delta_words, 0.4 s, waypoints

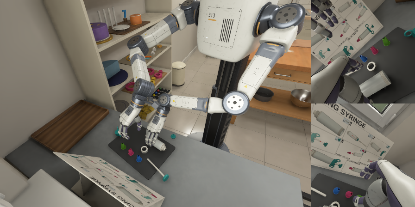R -146 569 484, 0 100 -1, -77 0 -64, 53, tips 15 13 125, 24 81 126, 6 80 125, -10 40 66, -22 39 60. L -54 700 564, 0 100 0, 64 0 77, 96, tips 16 12 123, 21 -104 125, 4 -106 125, -13 -107 121, -28 -104 103. Camera 787, -4 64 77, 100 6 0

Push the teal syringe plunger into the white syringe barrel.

R right 0 close 1t500500500i500500500m500501500l500500500 L left 1 down 7 near 1 close 25t500481501i500516501m500516500r500517500l500515506
